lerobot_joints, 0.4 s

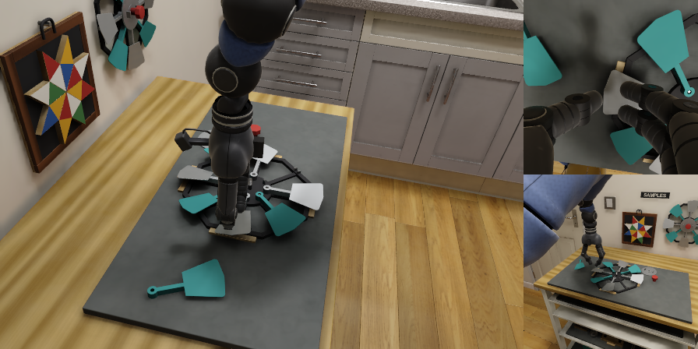R joints -29 135 6 121 -46 19 -102, 605 -499 87, -1 -1 -100, -43 -90 1, 18, tips 0 -21 177, 15 20 178, -15 20 178. Torso joints 578. Base. Camera 804 35 609, -34 -72 -61, -92 38 7
{"j1.pos": -28.5, "j2.pos": 134.5, "j3.pos": 6.2, "j4.pos": 120.6, "j5.pos": -46.4, "j6.pos": 18.7, "j7.pos": -102.2, "grip.pos": 12, "thumb_x.pos": 0.0, "thumb_y.pos": -21.0, "thumb_z.pos": 176.9, "index_x.pos": 15.2, "index_y.pos": 19.8, "index_z.pos": 178.3, "middle_x.pos": -15.2, "middle_y.pos": 20.0, "middle_z.pos": 178.1, "t1.pos": 577.6, "forward.pos": 0.0, "left.pos": 0.0, "turn_left.pos": 0.0}

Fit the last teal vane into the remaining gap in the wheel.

{"j1.pos": -40.9, "j2.pos": 135.5, "j3.pos": 22.4, "j4.pos": 112.2, "j5.pos": -52.4, "j6.pos": 19.9, "j7.pos": -109.7, "grip.pos": 12, "thumb_x.pos": 0.0, "thumb_y.pos": -21.9, "thumb_z.pos": 176.8, "index_x.pos": 15.2, "index_y.pos": 19.6, "index_z.pos": 178.3, "middle_x.pos": -15.2, "middle_y.pos": 20.3, "middle_z.pos": 177.9, "t1.pos": 577.3, "forward.pos": 0.0, "left.pos": 0.0, "turn_left.pos": 0.0}
